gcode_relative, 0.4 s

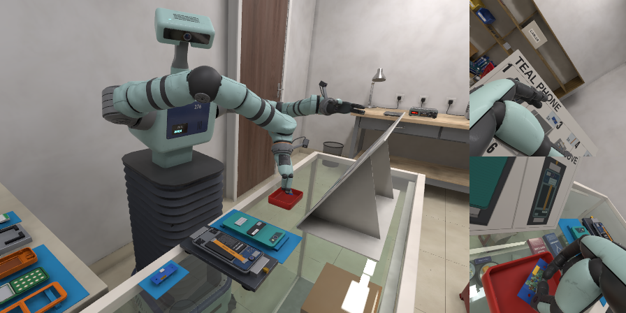R 521 64 32, 2 6 -100, 61 -79 -4, 1, tips 15 28 91, 16 46 91, 6 38 52. L 567 300 277, 40 -90 17, -92 -37 16, 81, tips 13 10 103, 18 -89 104, 3 -89 105. Base. Camera 889 -545 393, -65 68 -34, 71 70 2

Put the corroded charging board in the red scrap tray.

T1 G91 G1 X-1.1 Y-2.1 Z-26.8 A2.2 B-0.7 C-1.2 S0.0
T2 G91 G1 X0.1 Y-0.3 Z0.0
